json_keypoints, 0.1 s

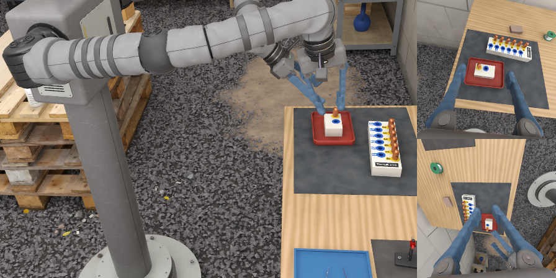R 760 -141 266, 17 13 -98, -94 -28 -20, 28. L 705 126 141, 70 11 -70, 15 -99 -1, 100. Camera 823 -1172 925, -28 76 -59, 96 28 -9
{"right": {"points": [739.2, -156.8, 383.3, 782.4, -133.9, 271.1, 737.1, -147.4, 261.3]}, "left": {"points": [620.5, 112.5, 225.1, 713.5, 66.1, 140.2, 695.6, 185.1, 140.9]}}

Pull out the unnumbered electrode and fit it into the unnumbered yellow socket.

{"done": true}
